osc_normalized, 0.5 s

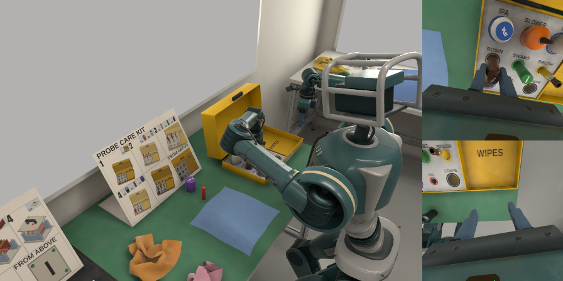R 336 -366 984, 2 -1 -100, 20 -98 1, 61. L 443 -104 886, 1 0 -100, -1 -100 0, 26. Base. Camera -109 931 1753, 49 -67 -56, -81 -59 0

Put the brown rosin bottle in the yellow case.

[0.000, 0.000, 0.000, 0.000, 0.000, 0.000, -0.10, 0.003, -0.004, -0.049, 0.000, 0.000, 0.000, 0.57, 0.000, 0.000, 0.000]
